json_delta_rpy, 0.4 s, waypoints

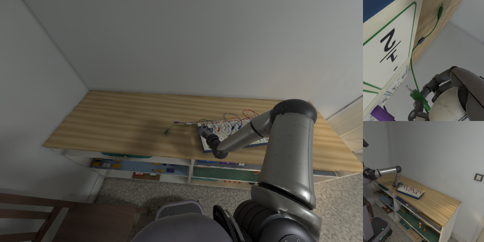R 514 -212 87, 82 -47 -34, 50 87 0, 1, tips 16 28 90, 16 46 91, 6 38 53, -8 36 47. Base. Head -8 52. Camera 125 -12 673, 61 -8 -79, -14 -99 0

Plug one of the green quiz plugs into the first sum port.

{"arm": {"position": {"x": -1.6, "y": 1.0, "z": -14.2}, "rotation": {"roll": -1.4, "pitch": -2.3, "yaw": 0.0}, "grip": 0.00, "thumb": {"thumb_x": 1.6, "thumb_y": 15.3, "thumb_z": -7.8}, "index": {"index_x": 3.5, "index_y": -15.7, "index_z": -12.0}, "middle": {"middle_x": 0.0, "middle_y": 0.0, "middle_z": -0.1}, "ring": {"ring_x": 0.0, "ring_y": -0.4, "ring_z": 0.4}}, "base": {"forward": 0.0, "left": 0.1, "turn_left": 0.0}}
